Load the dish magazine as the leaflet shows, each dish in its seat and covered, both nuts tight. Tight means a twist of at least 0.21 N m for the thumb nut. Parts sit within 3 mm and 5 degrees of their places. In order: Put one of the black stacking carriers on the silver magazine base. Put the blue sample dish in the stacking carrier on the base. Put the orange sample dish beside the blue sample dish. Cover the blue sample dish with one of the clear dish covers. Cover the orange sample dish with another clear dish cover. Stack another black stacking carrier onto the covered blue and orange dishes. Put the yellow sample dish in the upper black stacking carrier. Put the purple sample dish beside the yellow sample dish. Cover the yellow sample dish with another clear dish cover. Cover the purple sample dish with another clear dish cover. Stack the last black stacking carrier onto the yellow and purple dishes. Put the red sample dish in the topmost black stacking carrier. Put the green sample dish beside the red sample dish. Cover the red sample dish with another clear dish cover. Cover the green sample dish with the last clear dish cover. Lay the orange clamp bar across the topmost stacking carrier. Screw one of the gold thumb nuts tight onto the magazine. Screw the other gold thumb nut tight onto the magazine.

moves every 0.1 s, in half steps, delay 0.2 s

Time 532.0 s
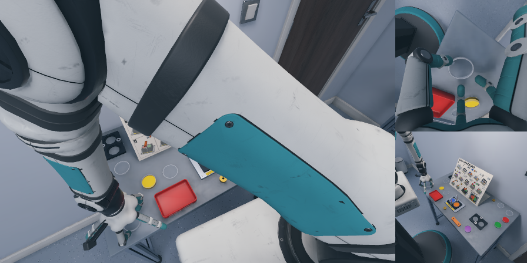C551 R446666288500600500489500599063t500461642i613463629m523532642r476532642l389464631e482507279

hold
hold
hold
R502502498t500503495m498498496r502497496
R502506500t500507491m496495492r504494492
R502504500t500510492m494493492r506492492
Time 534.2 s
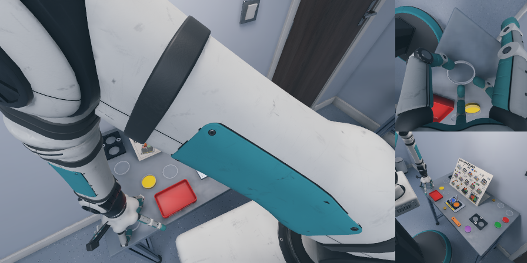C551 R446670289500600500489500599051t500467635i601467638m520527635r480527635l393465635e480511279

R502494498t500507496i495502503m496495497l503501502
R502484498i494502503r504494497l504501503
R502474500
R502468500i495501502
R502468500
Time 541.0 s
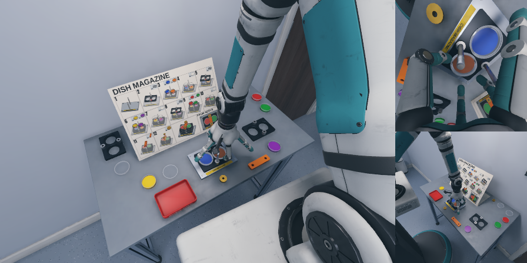C551 R526660354500600500479500598070t500458645i610464632m525535646r474535645l393465635e534500324

R595500569500484500500t500488500m507509500r493510500
R595500571502484500500t500489500m506508500r494509500
R595498571502482498500m504506500l496499496
R593498567500482498500r498503500
R582498561500486500500r499501500
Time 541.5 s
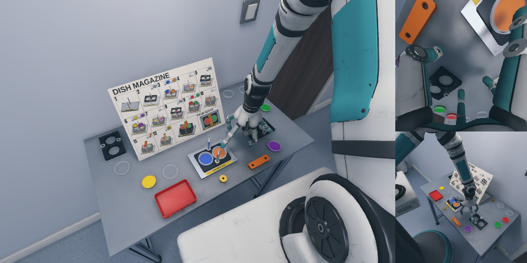C551 R552659374499600500463500593107t500438646i612463629m536549647r464550647l391464632e551503329

R569500552502488500500l498499498
R549502536502492498500
R529504521502496498500
R511504507l496499496
hold
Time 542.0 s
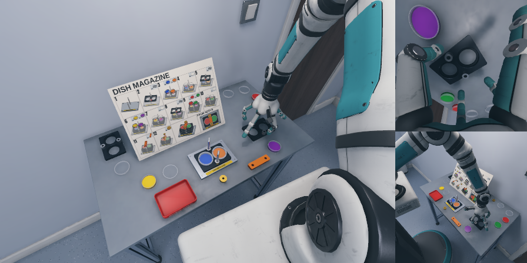C551 R570659388500600500453500588111t500436646i612463629m537551647r463551647l391464633e562510333

R500498498500500500500
Rl497499498
hold
Rl497499497
hold
hold
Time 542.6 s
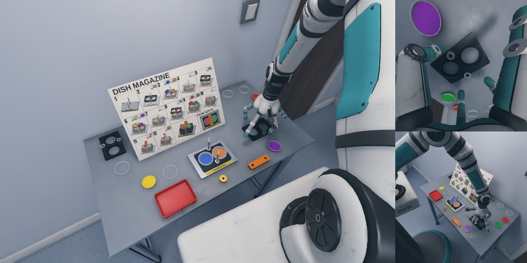C551 R571660388500600500452500588111t500436646i612463629m537551647r463551647l389464631e563511334

R498498498
hold
hold
hold
R502508496
R502520496500502500500
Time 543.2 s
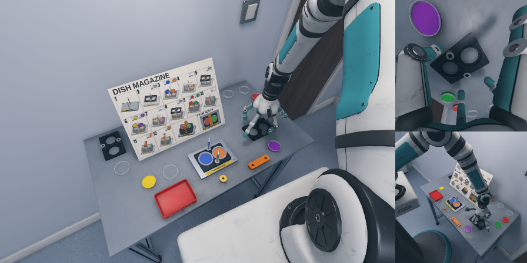C551 R571660388500600500452500588111t500436646i612463629m537551647r463551647l387463629e563511334

R500530498
R500532498500502500500
R500526498
R502516500
R502508498
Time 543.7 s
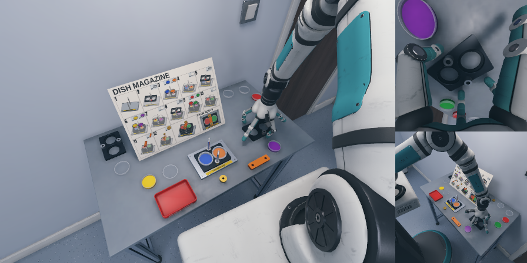C551 R571667388500600499454500589111t500436646i612463629m537551647r463551647l387463629e563515336

hold
hold
R500498498t500504500m498497500r502497500
Rt500507500m496494500r504494500
Rt500510500m494492500r506491500
Rt500511500m493491500r507490500
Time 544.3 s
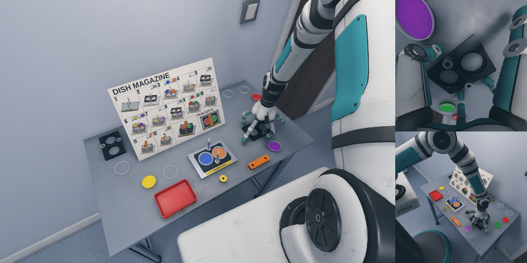C551 R571668388500600500454500589108t500438646i612463629m536550647r464551646l387463629e564517337

R500498498500498500500t500511500m493490500r507490500
Rt500500501m500499500r500499500
Rt500506499i498501502m498496499r502495499l502501502
Rt500514497i494502505m495491498r505491498l506502505
Rt500519495m492487497r508487497
R500498498502498500500t500518496i494502505l506502505
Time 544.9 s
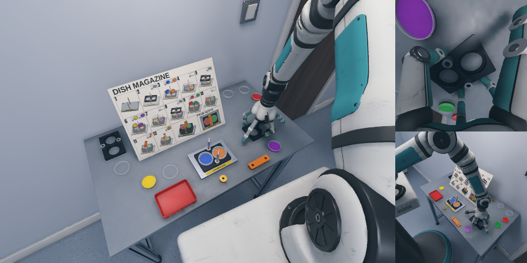C551 R571668388500600500453500588093t500445647i612463629m531544647r468544647l387463629e564517337

Rt500519496i494502505m493485497r508485497l506502505
R500496498i494502505l506502505
R500484500i494502504l506502504
R500472500i494502504r506485497l506502504
R500464498i494502504m495484497l506502504
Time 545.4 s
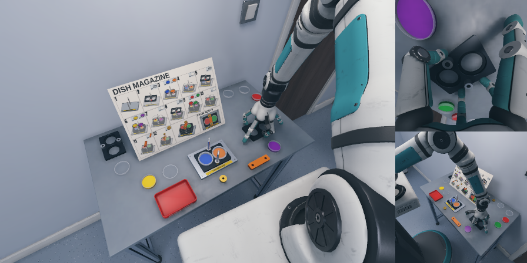C551 R571668388500600500452500588090t500447646i604466636m529543646r470544646l395466636e564517337

R502462496i493502504l507502504
R502474498
Ri496501502r505485498l505502503
Ri496501502l504502502
hold
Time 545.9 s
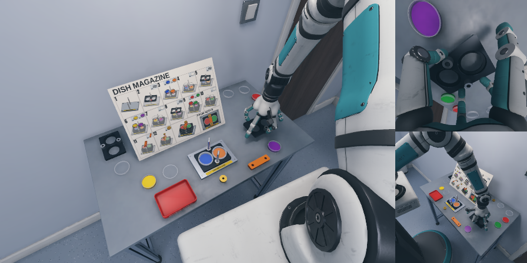C551 R571661388500600501452499588089t500447646i594469643m530543646r470543646l406469643e563511334

R498496496
R487490490i498501501m495484497r504484497l502500501
R474484481
R454474465
R436462453
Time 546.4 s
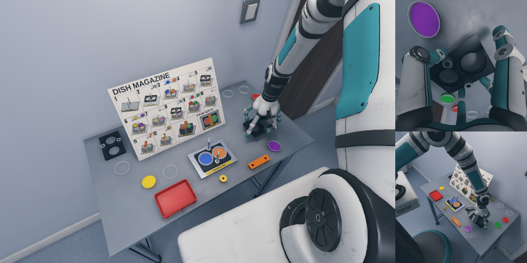C551 R570660387500600500452500588089t500447646i590470645m530543646r470543646l410471645e562511334

R425456445m497484497r504484497
R420454441498500500500
R418454439
R416454440
R416454440
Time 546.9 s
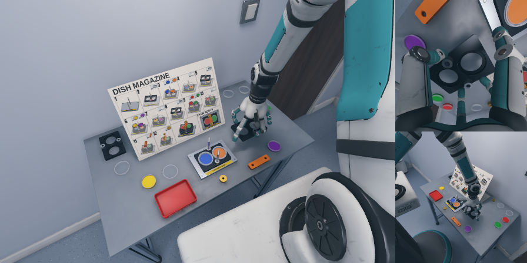C551 R552651375500600500452500588089t500446646i590471645m530542646r470543646l411471645e552499325

R418454439500502502500
R418454439m497484497r503484497
R418456441
R425474447498500500500
R438496455
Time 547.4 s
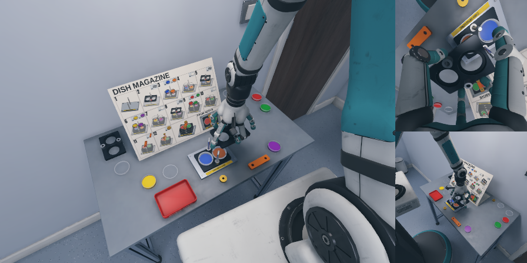C551 R529639359500600501453499588089t500446646i590471645m530542646r470543646l411471645e540487310

R464516472
R491526489r502484498
R502518500
R504504502
Rm498483497
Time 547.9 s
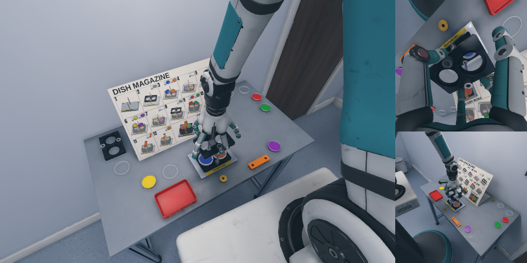C551 R515639349501600500453500588089t500446647i590471645m530542646r470542646l411471645e533485306

hold
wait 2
Rr501484497
R504498500
hold
hold
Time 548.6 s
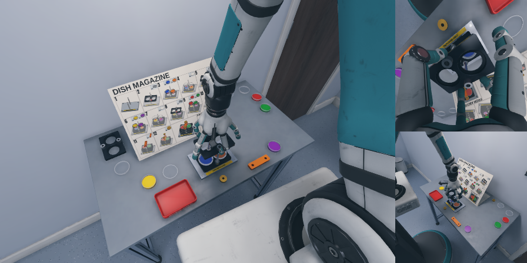C551 R516640349500600500453500588089t500445647i590471645m531541646r470542647l411471645e533486307

hold
R500502502
R500508502
R502512500m499484497r501484497
R502512500
R502512500
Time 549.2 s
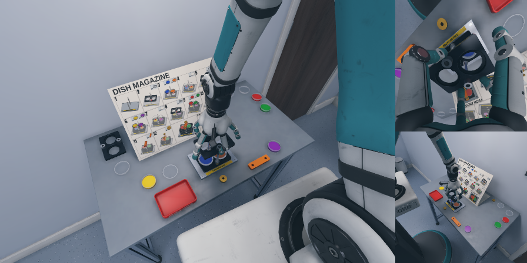C551 R516641350500600500453500588089t500445647i590471645m530541646r469542647l411471645e532487308

R502516498
R502532498
R502548500
R502554500
R504550498
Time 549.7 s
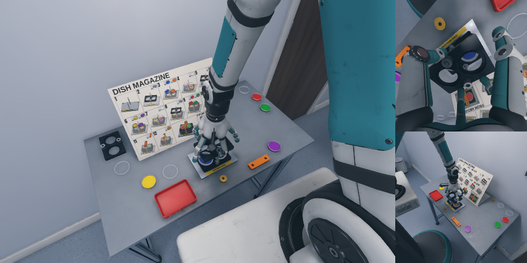C551 R515647350500600500453500588089t500445647i590471645m531541646r469541647l411471645e531491313

R504536498
R502520500
hold
R502498498m500484498r500484498
hold
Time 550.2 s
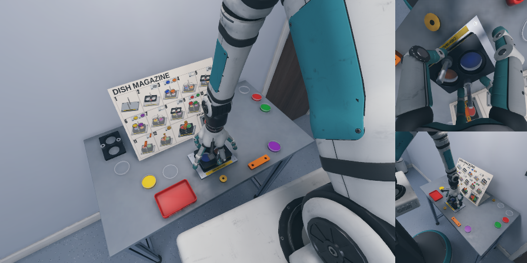C551 R516659350500600500453500588089t500445647i590471645m531541646r469541646l411471645e527499321

hold
R502498500t500516497m499488498r500488498
R502498500500502500500t500505499m500496499r500496499
Rt500499500m500501500r500501500
Rm501501500r499501500
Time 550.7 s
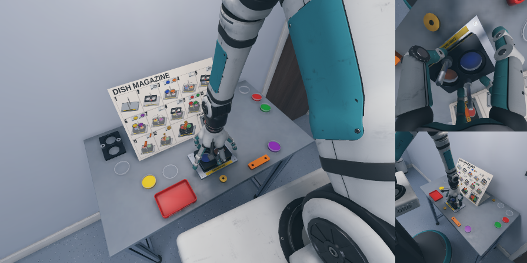C551 R516659350500600500453500588090t500445647i590471645m531541647r469541647l411471645e527499321

Rm501501500
R502494498500502500500t500499500r499501500
R502482498t500498500m503502500r497502500
R500468498t500495500i508498496m505506500r495506500l492498496
R491448493500498502500t500497500i513496492m504506500r496505500l487496492
R474434487500496502500t500499500i518494488r498504500l483495489
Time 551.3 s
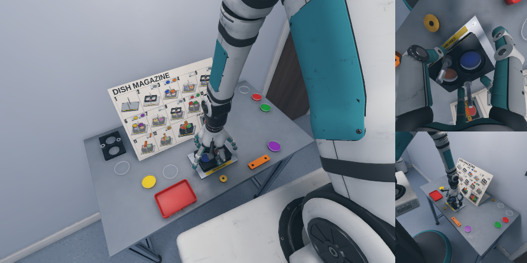C551 R515658350500600500455500589094t500442647i590471645m532543647r468544647l411471645e528498320

R440450471500492500500t500501500i513496491l485495489
R408478459500486500500i510496492l489496492
R392500453500484500500i506498495l493497494
R389508451500484500500i505498496l496499496
R391512449498484500500
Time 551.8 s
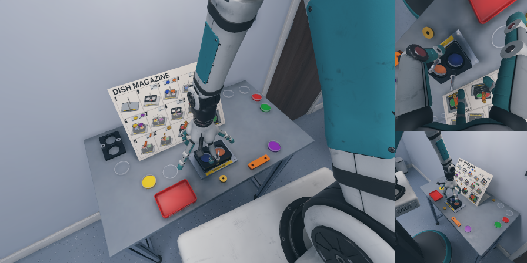C551 R503646344500600500449500586105t500439647i608465633m536548647r465548647l392465633e524490308

R391512449498484502500
R391512449498484502500l498499498
R393512450500486502500i501500499l498499498
R410522456500488502500
R432534468498490502500l496499496
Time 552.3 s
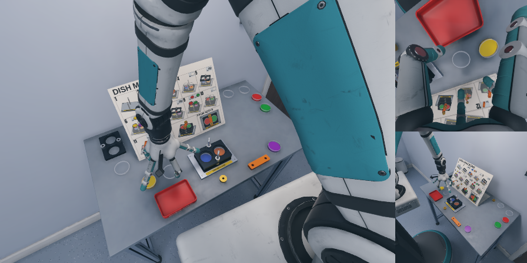C551 R471649331501600500436500577105t500440647i612464630m536548647r465549647l391465633e506495300

R462536482498494502500
R487532493i502499498l497499498
R500518500
R504506500l496499496
Ri501500499l497499497
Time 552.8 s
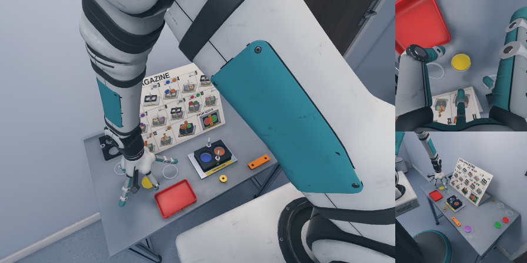C551 R455657323501600500431501572105t500440647i611464631m536548647r465549647l391465633e494503298

hold
Rt500502500m499499500r501499500
R504500500t500505500m497496500r503496500
R504502500t500508500m495493500r505493500
R502504500t500510500m493491500r506491500
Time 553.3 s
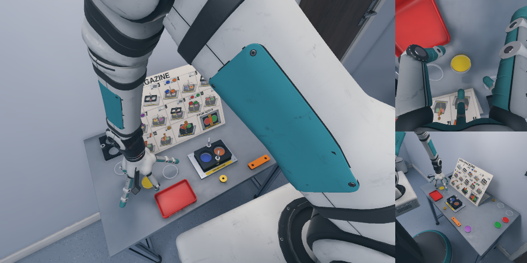C551 R455658323500600500431500572103t500440647i611464631m535548647r465548647l388464629e494504298

R502506500t500511500m493491500r507491500
R502506498t500501500m499499500r501499500
R502504498t500506499i500500499m497496499r504495499l502500502
R502502500t500502500i501499498m499498500r501498500l499500500
R504504500t500505500i502499498m497496500r503496499
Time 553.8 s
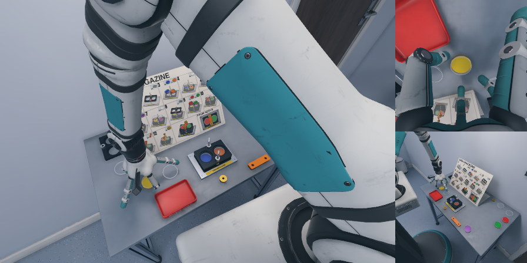C551 R456660323500600500431500572080t500452647i611464631m528539647r472539647l388464629e493505299

R504514500t500502500m499498500r501498500
R502522500t500507499i502500498m496495499r504494499l502500501
R502524500t500501499i503499497m499499499r501499499l499499499
R502522498l497499497
R504512498l496499496
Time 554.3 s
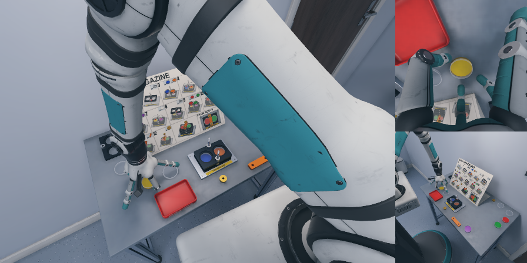C551 R456664323500600500431500572068t500458646i610464632m525534646r475534646l390464632e491508300

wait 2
Rl497499497
Rt500505502m498497501r502497501l498499498
Rt500504502
Rt500505501l498499498
Rt500508500m498497501r502497501
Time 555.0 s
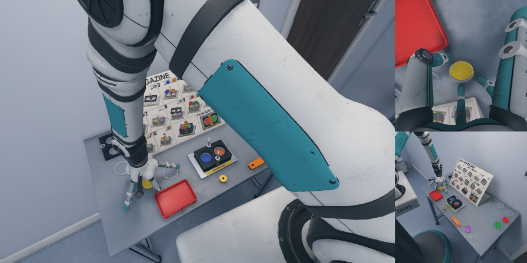C551 R456667323500600500431500572070t500457646i611464631m525535646r475535645l389464631e490510301

Rt500508499m498497501r502497501
Rm498497501
Rt500503500m497496500r502496500
Rm497496499r503496500
Rt500501500m496495499r503496500
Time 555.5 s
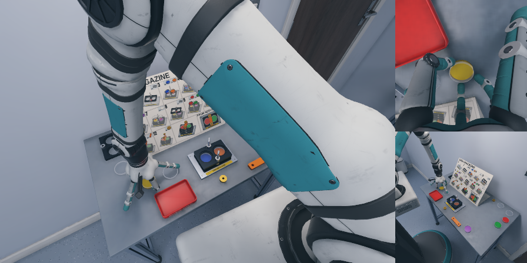C551 R456667323500600500431500572056t500468647i611464631m522530647r478530647l388464630e490510301

Rr503496500
Rt500502499m496496499r504496499
Rt500503499m496495499r505495498
Rt500505498m495495498r506495497
Rt500506498m494495498
R502486500t500507497r507495497
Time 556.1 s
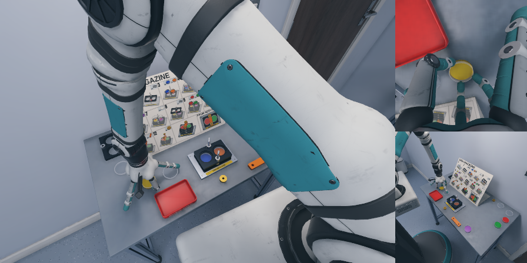C551 R456667323500600500431500572049t500468647i611464630m520526648r480526647l388463630e490510301

R502472500
R502464500
R502466498
R502476500
hold
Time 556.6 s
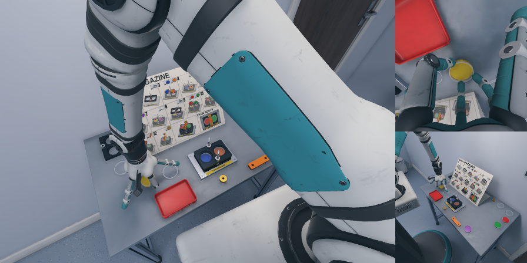C551 R456661323500600500431500572048t500469647i611464630m520526648r481526647l388463630e492507300

hold
hold
R515496504
R531492510
R555488520500498500500
R572486526
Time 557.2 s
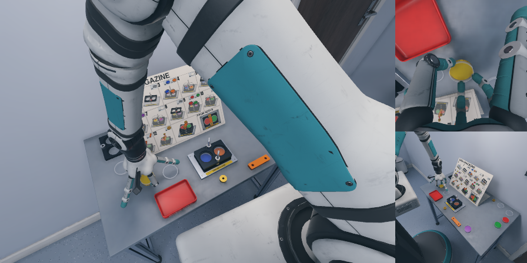C551 R457659324500600500431500572048t500469647i612464630m520526648r481526647l388463630e494504299

R586482532500498500500
R595480537
R597480537502498500500
R597482537502496500500
R599482536
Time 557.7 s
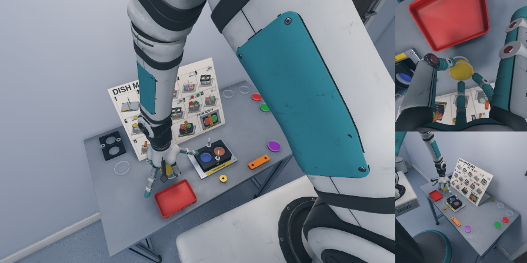C551 R477655332500600499430500571048t500469647i612464630m520526648r481526647l388463630e505498305

R597482537500498500500
R589482534
R578486529500498498500
R551500520
R525514509
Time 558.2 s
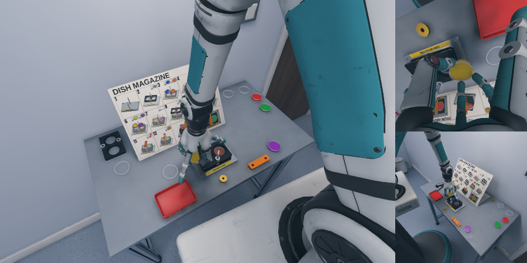C551 R503651342499600500428499570048t500469647i612464630m520526648r481526647l388463630e522493311

R510512503
hold
hold
hold
R502506498
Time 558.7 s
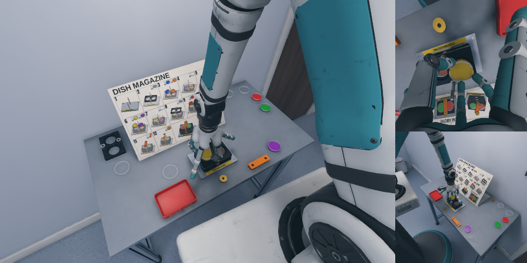C551 R510652345500600500428500569048t500469647i612464630m520526648r481526647l388463630e525494314

R502514500
R502516500
R500512500
R500508500
R502508498
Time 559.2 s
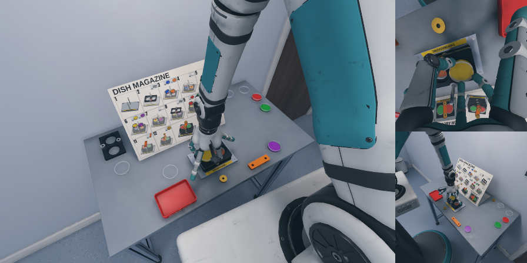C551 R510655345500600500428500569048t500469647i612464630m520526648r481526647l388463630e524496316

hold
hold
Rt500501500m498498498
Rt500502500m496497498r504496498
Rt500490499m505508498r492510499
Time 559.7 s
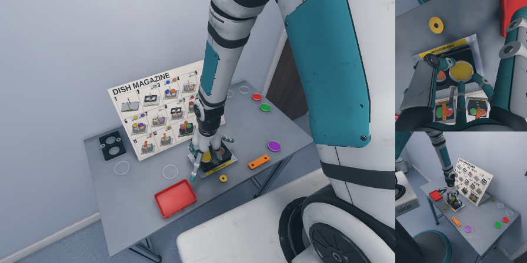C551 R510657345500600500428500569048t500469647i612464630m520526648r482526647l388463630e524497317

Rt500489498m506510498r492509499
Rt500487498m508512498r490512499
Rt500495500m504505500r496505500
R504498500500502500500r499501500
Rt500502501m499498501
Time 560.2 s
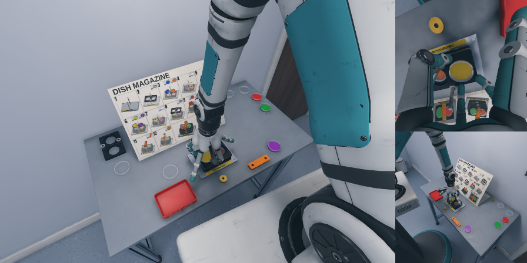C551 R510657345500600500428500569069t500457645i612464630m525534645r475534646l388463630e524497317

R502494500t500501500r501499500
R502482500
R502464498
R502436498
R506414501500502500500
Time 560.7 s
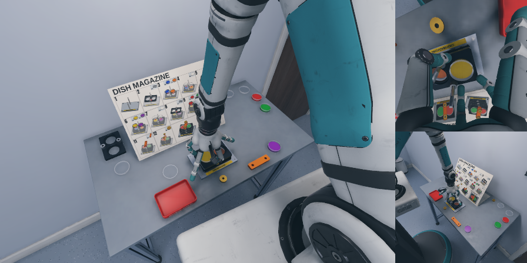C551 R510655345500600500428500570071t500456646i612464630m525535646r474535646l388463630e524496316

R532416514500508500500
R562436529500514500500
R590480544500522500500
R605520552500526500500
R613540549500528500500
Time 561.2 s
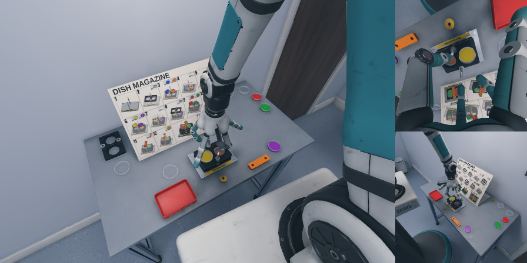C551 R516636348500600500432500574071t500456646i612464630m525535646r474535646l388463630e534483303

R616542545500530500500
R621542534500530498500
R624542523502528498500
R624542513502528498500
R624540505500528498500
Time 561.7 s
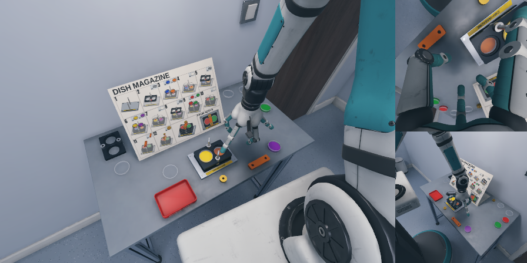C551 R547645360499600499454500589071t500456646i612464630m525535646r474535646l388463630e549490316

R613536503502526498500
R599534502502522498500
R568528500500516498500
R540520499500510498500
R518510498
